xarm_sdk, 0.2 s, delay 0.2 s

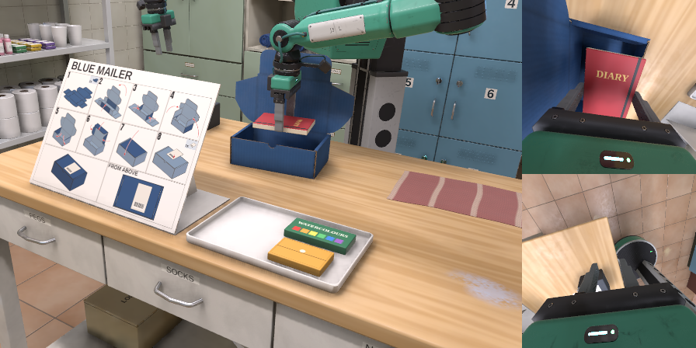R 595 -207 211, -15 -1 -99, -78 -62 12, 40. L 370 389 124, -3 -3 -100, 59 81 -5, 90. Base. Camera 799 1490 468, -30 -87 -39, -95 30 4
right.set_servo_cartesian([595.4, -207.1, 211.4, 172.9, 4.5, -51.9])
right.set_gripper_position(311)
left.set_servo_cartesian([370.3, 388.9, 123.8, -177.4, -0.4, 143.7])
left.set_gripper_position(692)
base.move(0.0, 0.0, 0.0)

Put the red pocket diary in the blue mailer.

right.set_servo_cartesian([594.7, -207.3, 210.8, 173.0, 4.6, -51.9])
left.set_servo_cartesian([367.1, 368.1, 120.7, -177.1, -0.2, 141.4])
left.set_gripper_position(635)
base.move(0.0, 0.1, 0.0)
